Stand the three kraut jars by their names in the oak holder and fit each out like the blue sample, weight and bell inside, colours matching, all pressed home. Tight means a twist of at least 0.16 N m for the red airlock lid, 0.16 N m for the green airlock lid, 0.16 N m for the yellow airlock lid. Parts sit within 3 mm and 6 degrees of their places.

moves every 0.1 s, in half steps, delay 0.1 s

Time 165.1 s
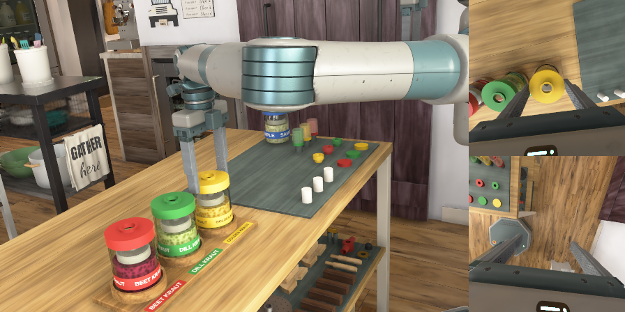C520 R644567655500600500553500585128e718539667 L478604495500600500561500579100e515532419

hold
L502490498
L504466501
L507436507
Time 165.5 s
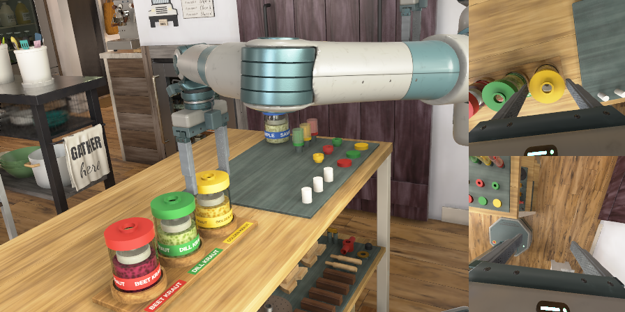C520 R644567655500600500553500585128e718539667 L478603495500600500561500579100e515531419

L526412532500498500500
L551408560500494500460
L576438589500490500460e482454560
L592480609500488500460
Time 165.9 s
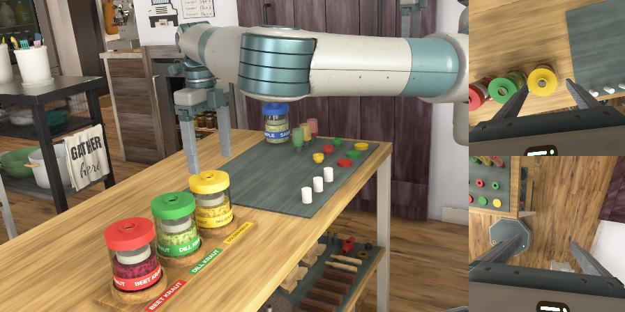C520 R644567655500600500553500585128e718539667 L483589502500600500560500580079e514525424

L600514621500486500484
L603530623500484498500e466484603
L603534625500484498500e468484614
L605534626502484498500e473486623
